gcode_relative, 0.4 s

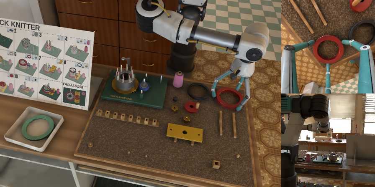R 396 225 825, 0 0 -100, -84 -54 0, 110, tips 0 -60 200, 53 31 200, -54 31 199. Base. Camera 1184 8 1583, -68 -13 -72, -23 97 4

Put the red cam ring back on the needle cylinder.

G91 G1 X0.1 Y-0.5 Z9.4 A0.0 B0.0 C0.0 S91.0
M100 (thumb) 0.0 15.4 -1.3
M100 (index) -19.6 -11.3 -1.1
M100 (middle) 20.2 -11.5 -1.2
